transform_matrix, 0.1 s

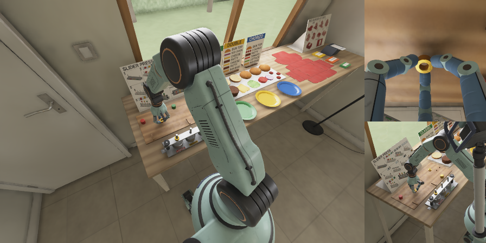R 501 61 38, 0 0 -100, 53 85 0, 20, tips 0 -20 146, 15 9 146, -15 8 147. Base. Head -30 55. Camera 35 174 670, 50 -29 -82, -50 -87 0
matrix: -0.848 0.530 -0.001 0.501 0.530 0.848 -0.003 0.061 -0.001 -0.003 -1.000 0.038; gripper: 0.020; thumb: 0.000 -0.020 0.146; index: 0.015 0.009 0.146; middle: -0.015 0.008 0.147
base: 0.000 0.000 0.000
head: -0.524 0.955

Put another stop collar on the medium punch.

matrix: -0.848 0.530 -0.002 0.472 0.530 0.848 -0.003 0.046 0.000 -0.003 -1.000 0.065; gripper: 0.006; thumb: 0.000 -0.013 0.143; index: 0.008 0.004 0.143; middle: -0.007 0.004 0.143
